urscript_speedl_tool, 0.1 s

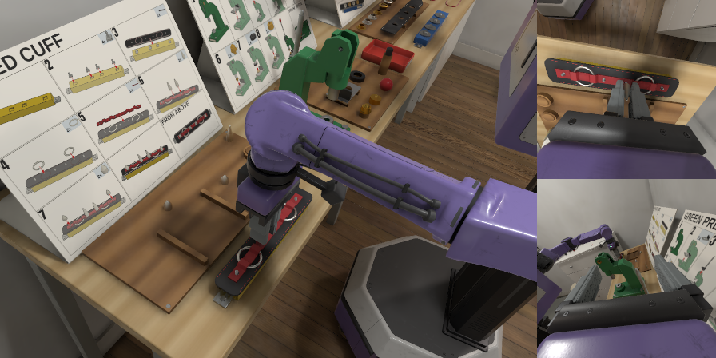R 154 299 964, -43 7 -90, -87 22 44, 94. L 43 511 392, 0 100 0, -55 0 -84, 14. Camera 574, 7 71 70, 100 -10 0

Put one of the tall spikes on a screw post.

speedl(in_tool([0.000, 0.000, 0.000, 0.00, 0.00, 0.00]), a=5) # right
rq_move(0) # right
speedl(in_tool([0.000, -0.004, 0.024, -0.04, 0.02, -0.42]), a=5) # left
rq_move(255) # left
